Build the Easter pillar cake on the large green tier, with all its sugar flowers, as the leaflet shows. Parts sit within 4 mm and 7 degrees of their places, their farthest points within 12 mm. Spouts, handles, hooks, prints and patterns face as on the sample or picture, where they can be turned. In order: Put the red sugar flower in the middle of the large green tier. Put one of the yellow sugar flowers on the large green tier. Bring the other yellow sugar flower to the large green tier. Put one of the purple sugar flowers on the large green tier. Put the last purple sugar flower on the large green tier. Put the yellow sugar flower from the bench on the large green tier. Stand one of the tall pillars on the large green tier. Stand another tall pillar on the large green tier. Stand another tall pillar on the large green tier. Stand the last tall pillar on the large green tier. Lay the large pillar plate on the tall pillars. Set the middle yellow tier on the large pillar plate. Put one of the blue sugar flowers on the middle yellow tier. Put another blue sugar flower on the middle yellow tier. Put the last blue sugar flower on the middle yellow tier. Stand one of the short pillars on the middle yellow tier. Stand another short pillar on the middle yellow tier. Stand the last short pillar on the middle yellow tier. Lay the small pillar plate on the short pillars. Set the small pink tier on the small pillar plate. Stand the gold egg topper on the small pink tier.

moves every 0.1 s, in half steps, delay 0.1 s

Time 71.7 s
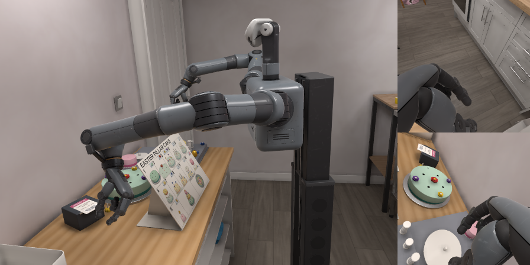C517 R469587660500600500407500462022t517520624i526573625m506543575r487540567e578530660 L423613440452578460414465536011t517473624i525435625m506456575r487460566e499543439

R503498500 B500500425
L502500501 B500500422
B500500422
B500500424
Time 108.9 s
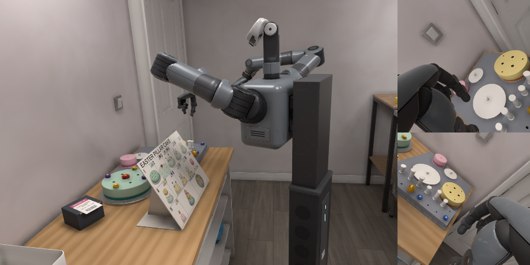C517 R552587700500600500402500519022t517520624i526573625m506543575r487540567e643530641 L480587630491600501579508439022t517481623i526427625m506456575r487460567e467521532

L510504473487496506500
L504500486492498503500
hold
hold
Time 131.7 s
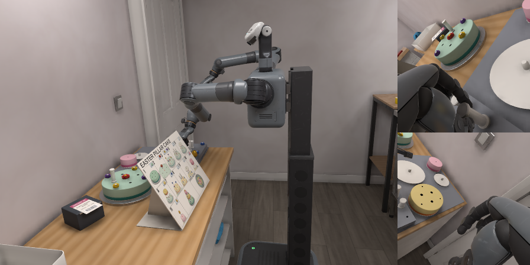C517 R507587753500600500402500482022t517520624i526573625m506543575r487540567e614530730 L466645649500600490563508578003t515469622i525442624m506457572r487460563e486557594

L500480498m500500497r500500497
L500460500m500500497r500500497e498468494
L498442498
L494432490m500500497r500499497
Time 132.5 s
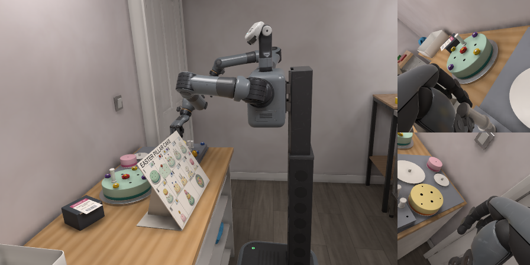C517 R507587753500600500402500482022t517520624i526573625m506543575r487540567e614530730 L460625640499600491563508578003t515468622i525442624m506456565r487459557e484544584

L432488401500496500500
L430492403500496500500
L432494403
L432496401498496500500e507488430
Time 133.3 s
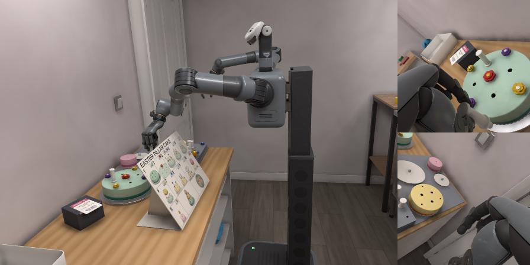C517 R507587753500600500402500482022t517520624i526573625m506543575r487540567e614530730 L430621598500600491559507581003t516469623i525441624m506455564r486458556e484537551

L434496405e512502458
L440498413500498502500e509504466
L453502430500498502500
L464506448
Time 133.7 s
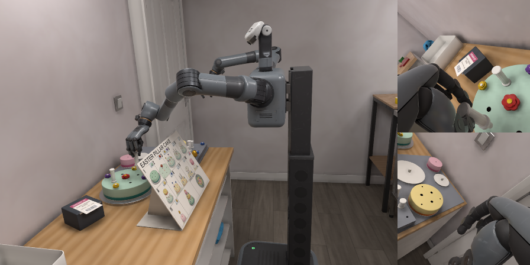C517 R507587753500600500402500482022t517520624i526573625m506543575r487540567e614530730 L416620578500600491557507582003t516469623i525441624m506455564r486458556e487537541

L472512461
L477520467
L483528477
L491530488
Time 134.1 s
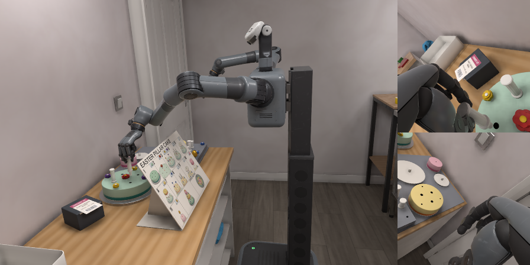C517 R507587753500600500402500482022t517520624i526573625m506543575r487540567e614530730 L410623569500600491557507582003t516469623i525441624m506455564r486458556e487540539

L496520494
hold
hold
hold
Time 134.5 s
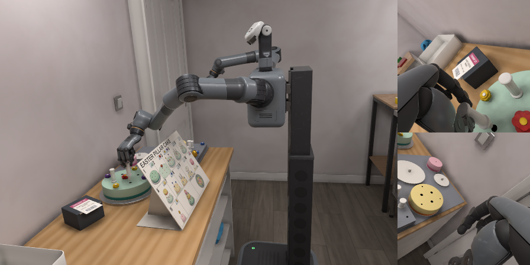C517 R507587753500600500402500482022t517520624i526573625m506543575r487540567e614530730 L409627568500600491557507582003t516469623i525441624m506455564r486458556e487543539

hold
L500508500
L500514502498500500500
L500514502
L500510500
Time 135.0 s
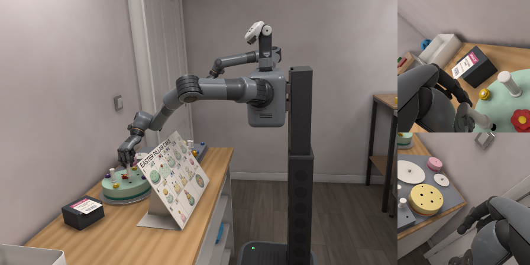C517 R507587753500600500402500482022t517520624i526573625m506543575r487540567e614530730 L409629568500600491557508582003t516469623i525441624m506455564r486458556e486543539

L502506500
hold
hold
L500500500
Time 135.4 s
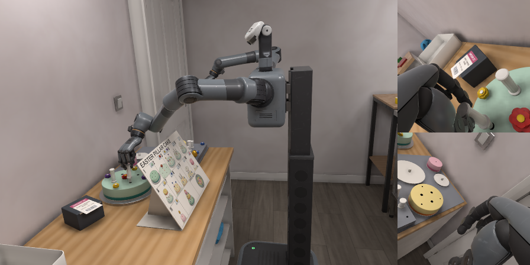C517 R507587753500600500402500482022t517520624i526573625m506543575r487540567e614530730 L410630568500600490557508582003t516469623i525441624m506455564r486458556e486544540

L500502500
L500510500e498498508
L500516500
L500518500
L502524498
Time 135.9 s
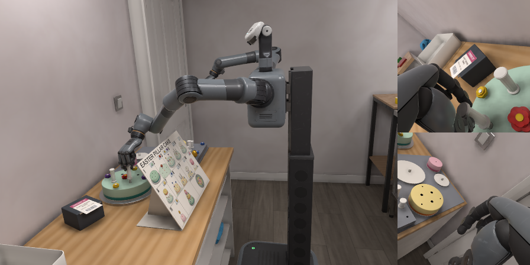C517 R507587753500600500402500482022t517520624i526573625m506543575r487540567e614530730 L409632569499600490557508582003t516468622i525441624m506455564r486458556e486544541

L500528498
L500530498
L500530498
L500526498
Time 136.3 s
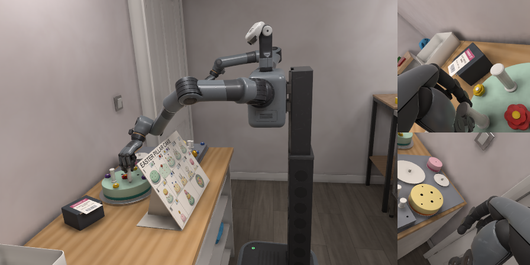C517 R508587753500600500402500482022t517520624i526573625m506543575r487540567e614530730 L409635569499600490557508582003t516468622i525441624m506455564r486458556e485547542

L502520498500500498500
hold
hold
hold
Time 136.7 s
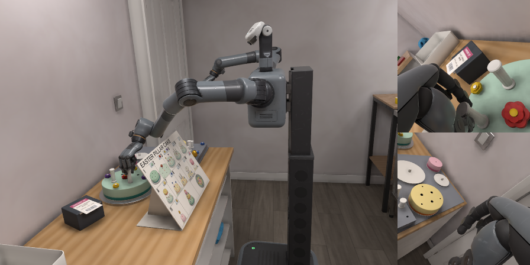C517 R508587753500600500402500482022t517520624i526573625m506543575r487540567e614530730 L409637569499600490557508582003t516468622i525441624m506455564r486458556e485547542

L500502498t502492498i499508497
L500494498t500499500i500501500
L500494498t500501500i500499500
Lt500501500i500498500
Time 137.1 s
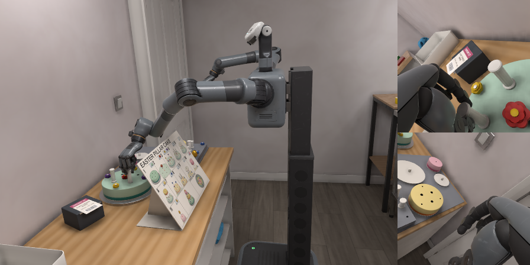C517 R507587753500600500402500482022t517520624i526573625m506543575r487540567e614530730 L409636568500600490557508582005t516469623i525440624m506455564r486458556e485547542

Lt500502500i500498500
L500494500t500502500i500498500
L500480500t501508500i501491500m500501504r500501504
L500466500i501489500m500501507r500502506
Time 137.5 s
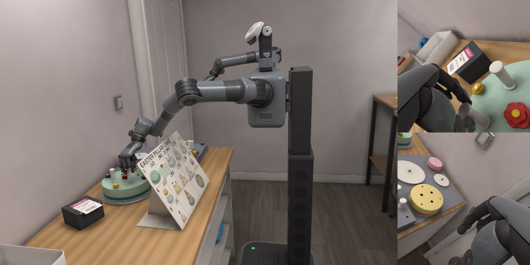C517 R507587753500600500402500482022t517520624i526573625m506543575r487540567e614530730 L410635568500600490557508582009t516472623i525437625m506455564r486458556e485547541

L500454500t501507501i501490500m500501509r500503507
L502452500500498500500t500502501i500497501m500500506r500501506e506474494
L502464500500492500500i500501500m500500504r500500504e502480504
L500480500500484500500t500499500i500502500m500499503r500499503
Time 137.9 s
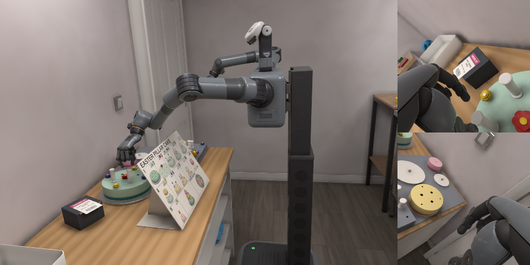C517 R507587753500600500402500482022t517520624i526573625m506543575r487540567e614530730 L410626569500600490556508583021t516479624i526427625m506457572r487460564e487542540

L500490500500478500500
L500494502500478500500r500500501
L502506500500484500500
L502514500500492500500
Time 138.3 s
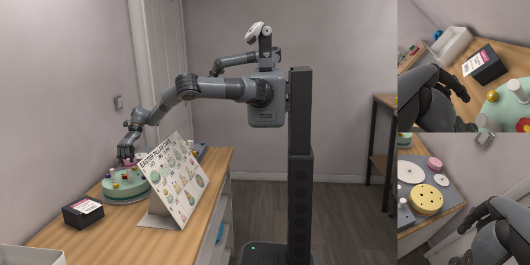C517 R507587753500600500402500482022t517520624i526573625m506543575r487540567e614530730 L410624569501600491542508591019t517478624i526429625m506456575r487460567e485542543

hold
hold
hold
L508484506
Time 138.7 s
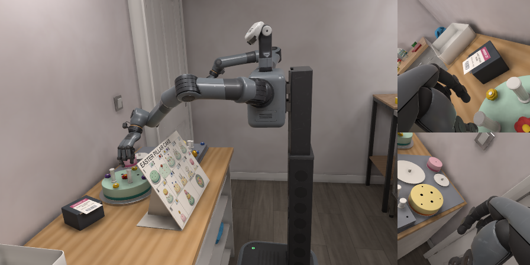C517 R507587753500600500402500482022t517520624i526573625m506543575r487540567e614530730 L410625569501600491541508591019t517478624i526429625m506456575r487460567e485543544

L517468519
L538464544500504500500
L561472567500510500500e506470502
L573478579500512500500e504472508
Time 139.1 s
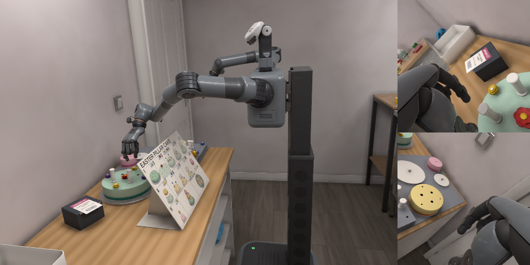C517 R507587753500600500402500482022t517520624i526573625m506543575r487540567e614530730 L416620575501600491543508590019t517478624i526429625m506456575r487460567e486540543

L579480585500512498500e501478514
L580482587500512498500e497484524
L578482587500510500500e497482530
L578484587500510498500e494486538
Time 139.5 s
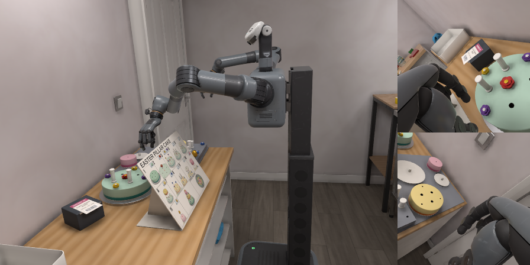C517 R507587753500600500402500482022t517520624i526573625m506543575r487540567e614530730 L433615594500600491551508586019t517478624i526429625m506456575r487460567e486535546

L580486589500512498500e494486542
L578498587500516498500
L575512583500516500500
L563540569500510500500
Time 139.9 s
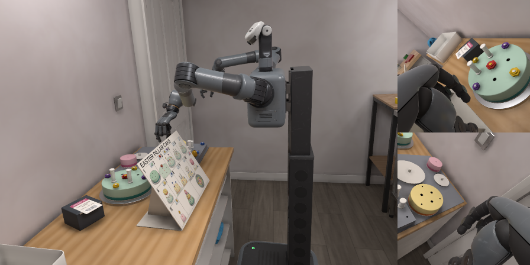C517 R507587753500600500402500482022t517520624i526573625m506543575r487540567e614530730 L450613613499600490560508580019t517478624i526429625m506456575r487460567e485532555

L548564552500504498500
L529580533e488542546
L515584517e491544534
L508572506e493540522
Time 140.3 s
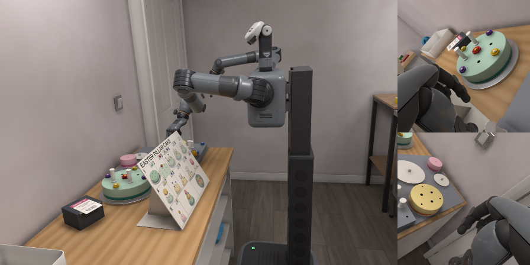C517 R507587753500600500402500482022t517520624i526573625m506543575r487540567e614530730 L459628623499599490562508578019t517478624i526429625m506456575r487460567e482539567

L504550502e497526516
L500526500
hold
hold
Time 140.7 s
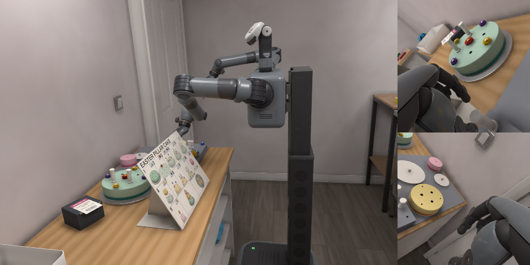C517 R507587753500600500402500482022t517520624i526573625m506543575r487540567e614530730 L460637624499600490562508578019t517478624i526429625m506456575r487460567e481545571

hold
L502522498
L502542498t500497500i500502500
L502540500t500492500i499508500
L500528500t500488500i499511500
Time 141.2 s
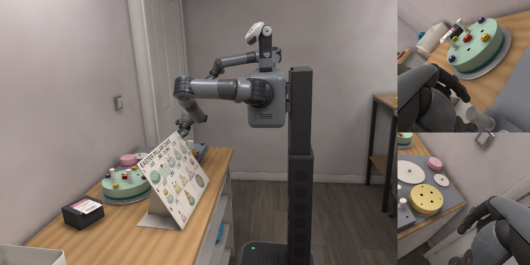C517 R507587753500600500402500482022t517520624i526573625m506543575r487540567e614530730 L460642623500600490562508578019t517478624i526429625m506456575r487460567e481548572

Lt500489500i499512500
L500504500t501497499i500503499
L500500500t501492497i499508497m500500498r500500498
Lt502486495i499514494m500500497r500500497
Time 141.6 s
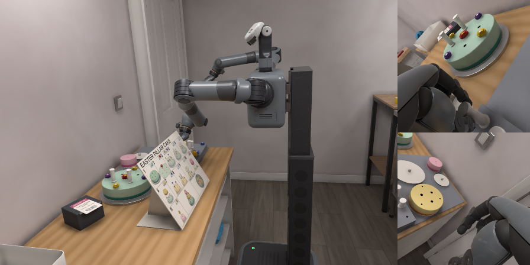C517 R507587753500600500402500482022t517520624i526573625m506543575r487540567e614530730 L460645623499600490562508578005t516469624i525438625m506456575r487460567e481551572

Lt502483495i499516494
Lm500500497r500500497
Lt503484495m500500497r500500497
Li499516494m500500497
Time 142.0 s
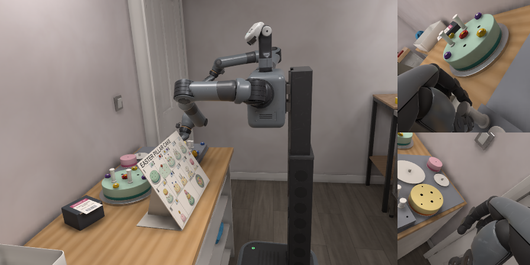C517 R507587753500600500402500482022t517520624i526573625m506543575r487540567e614530730 L460646623500600490562508578002t515467623i525440624m506456572r487460564e481551572

L500496500m500500497r500500497
L500480500
L500460498t505484495m500500497r500500497
L496444496
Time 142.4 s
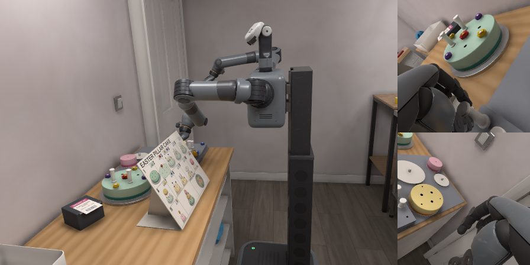C517 R507587753500600500402500482022t517520624i526573625m506543575r487540567e614530730 L460644623500600491562508578002t515466623i525440624m506456568r487460560e481550572

L488436490e505456480
L463440470m500500497r500499499
L436450451500498500500
L419468437500494500500
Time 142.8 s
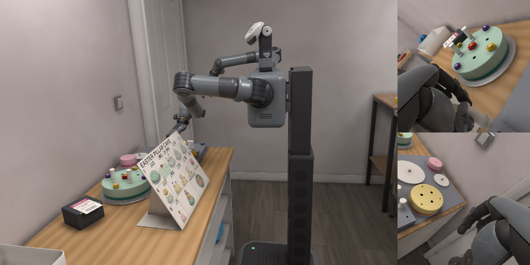C517 R507587753500600500402500482022t517520624i526573625m506543575r487540567e614530730 L456631620499600491562508578002t516467623i525440624m506456566r487459558e482541566

L409482428500494500500m500499499r500499499
L405490426500496500500e506494458
L405490426500496500500e505496466
L411490430500496502500e505500470
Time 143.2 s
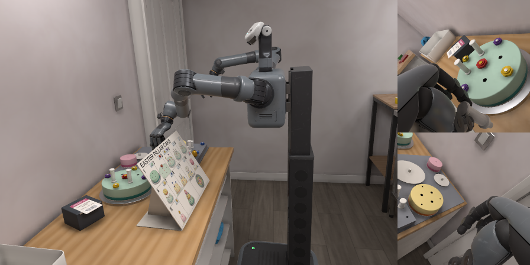C517 R507587753500600500402500482022t517520624i526573625m506543575r487540567e614530730 L437626606500600491559507580003t516467623i525440624m506455563r487458557e483539555

L421492437500496502500
L438496451500496502500
L455500464
L469508477
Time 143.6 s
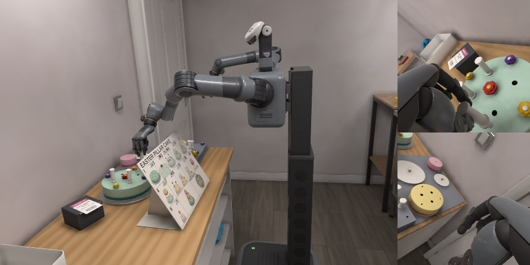C517 R507587753500600500402500482022t517520624i526573625m506543575r487540567e614530730 L420624592500600491557507582003t516467623i525440624m506455563r487458557e484540551

L479514485
L490512494
L498504498
hold
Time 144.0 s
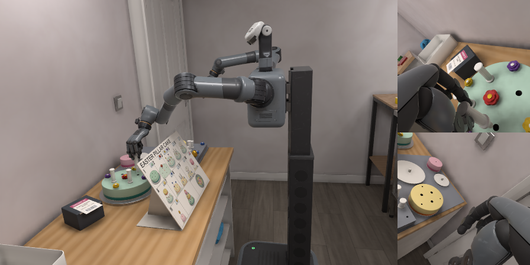C517 R507587753500600500402500482022t517520624i526573625m506543575r487540567e614530730 L415627588500600491556508582003t516467623i525440624m506455563r487458557e483542551

hold
L500506504498500500500
L500514506496500502500
L500516506496500502500
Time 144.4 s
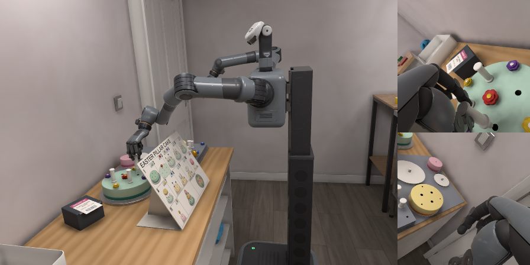C517 R507587753500600500402500482022t517520624i526573625m506543575r487540567e614530730 L415628589499599490556509582003t516467623i525440624m506455563r487458557e483543551

L502514504
L502510502
L500508500
hold
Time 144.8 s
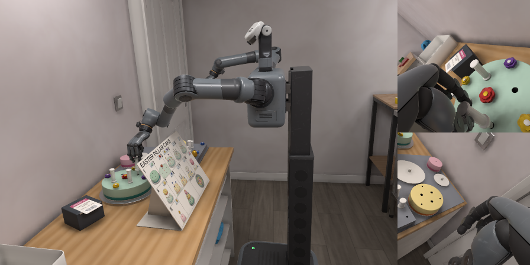C517 R507587753500600500402500482022t517520624i526573625m506543575r487540567e614530730 L415630589499599489556510582003t516467623i525440624m506455563r487458557e482545553

L500502500
hold
hold
L500508500
L500516498
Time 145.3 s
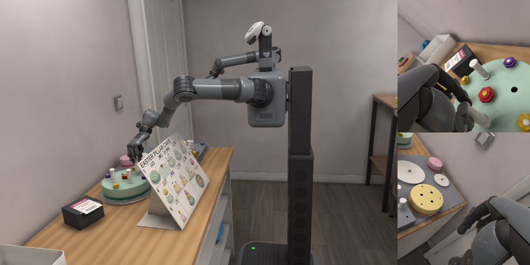C517 R507587753500600500402500482022t517520624i526573625m506543575r487540567e614530730 L415631589499599489556510582003t516467623i525440624m506455563r487458557e482545553

L502522498
L502528500e498508510
L500530498
L500528498t506484495r500499500
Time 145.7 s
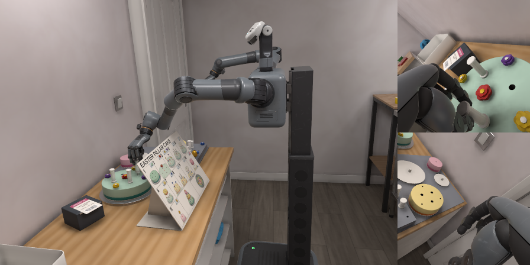C517 R508587753500600500402500482022t517520624i526573625m506543575r487540567e614530730 L415634590498599489556510582002t515466623i525440624m506455563r487458557e482546554

L500528498
L500528498
hold
hold
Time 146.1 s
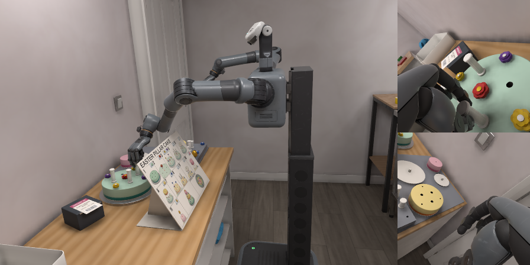C517 R508587753500600500402500482022t517520624i526573625m506543575r487540567e614530730 L415637589498599489556511582002t516466623i525440624m506455563r486457557e482548555

hold
hold
L500508498t502492498i499508497
L502500498t501500500i500501500
L500498500t500501500i500499500
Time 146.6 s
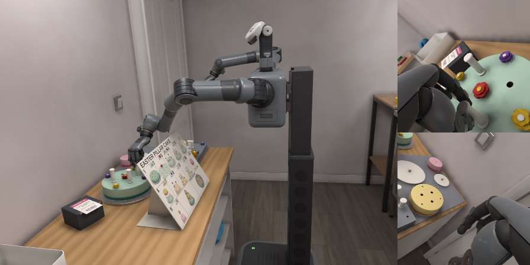C517 R508587753500600500402500482022t517520624i526573625m506543575r487540567e614530730 L415637589498599489556510582003t516466623i525439624m506455563r486457557e482548555

Lt500502500i500499500
Lt500502500i500498500
L502496500t500502500i500498500
L500480500t501509500i501492500m500501504r500501504
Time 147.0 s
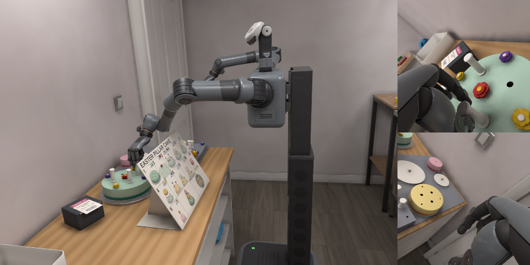C517 R507587753500600500402500482022t517520624i526573625m506543575r487540567e614530730 L415636589499599489556510582006t516469623i525437625m506455563r486457557e482548554

L500462500i501490500m500502507r500501505
L508454508i501491500m500502507r500501505
L515458519i500497500m500500507r500501505
L519472529500508500500t500502500i500501500m500500505r500501504e502478506
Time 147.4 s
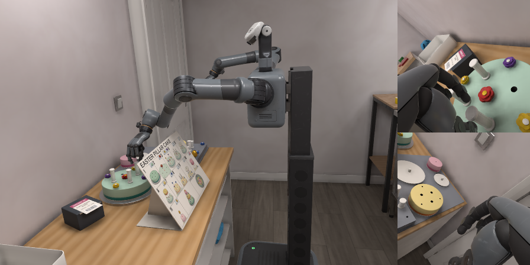C517 R507587753500600500402500482022t517520624i526573625m506543575r487540567e614530730 L415630590499599489556510582018t517477623i526427625m506457569r487458561e482544553

L522490537500516498500i500503500r500501504
L532500553500522498500t500501501m500500502
L543506568500524500500
L553506584500528500500e497496530
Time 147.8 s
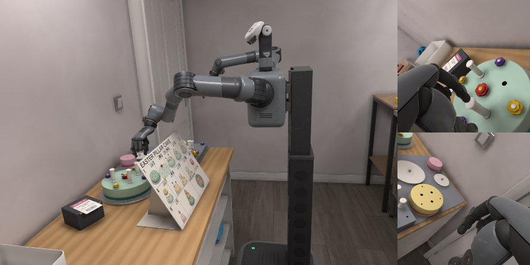C517 R507587753500600500402500482022t517520624i526573625m506543575r487540567e614530730 L422626601498599489566510574019t517479623i526429625m506457574r487459566e483541555

L560508597500532498500e496496540
L564508603500534500500e496500546
L566510603500534500500e498500548
L564510601502534498500e498506548
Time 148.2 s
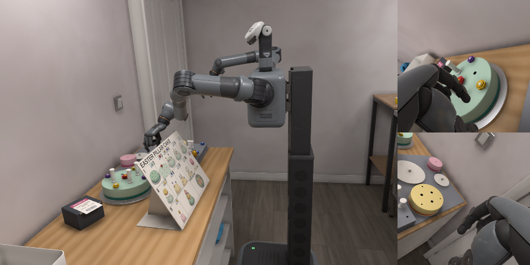C517 R507587753500600500402500482022t517520624i526573625m506543575r487540567e614530730 L433628619496599489580510559019t517479624i526429625m506456575r487459566e482541562

L564508601502534498500e500508552
L564508601502536498500e504504560
L564508601500536500500
L564508601500534500500
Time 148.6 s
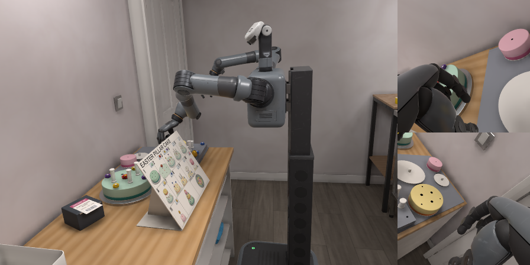C517 R507587753500600500402500482022t517520624i526573625m506543575r487540567e614530730 L447630641494599491593509536019t517479624i526429625m506456575r487459566e482541574

L564508603502534498500
L562508601502534498500e515512563
L562510597502532500500e519512565
L556506586502530500500e520508555
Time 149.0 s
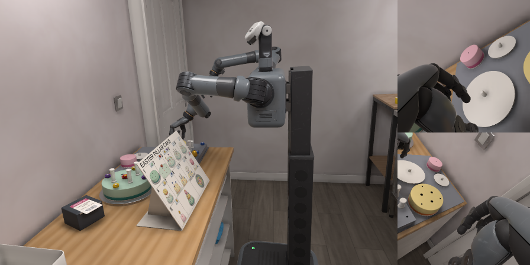C517 R507587753500600500402500482022t517520624i526573625m506543575r487540567e614530730 L461632664492599493599508510019t517479624i526429625m506456575r487459566e485545588

L547506574502528498500
L534506555500524498500
L524508539500518500500
L519514529502510500500
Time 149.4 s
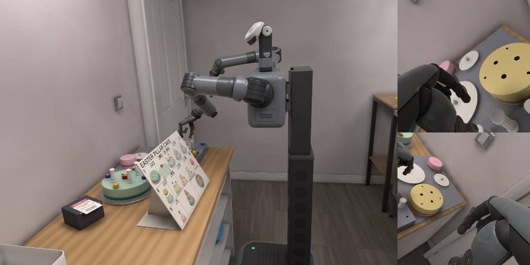C517 R507587753500600500402500482022t517520624i526573625m506543575r487540567e614530730 L472633680492600495599508489019t517479624i526429625m506456575r487459566e489547598

L515520523
L507514512
hold
L500500500
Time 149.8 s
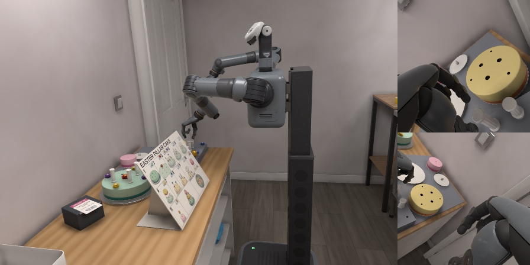C517 R507587753500600500402500482022t517520624i526573625m506543575r487540567e614530730 L475636685492600496599508485019t517479624i526429625m506456575r487459566e490550602

hold
L500502500
L500514502
L500526504
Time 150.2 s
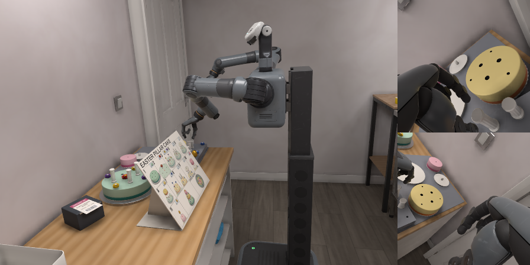C517 R507587753500600500402500482022t517520624i526573625m506543575r487540567e614530730 L475637685492600496599508485019t517479624i526429625m506456575r487459566e490551602

L500532504e506512510
L498530502t500496500i500502500
L500524500t500491500i499508500
L500516498t500487500i499511500
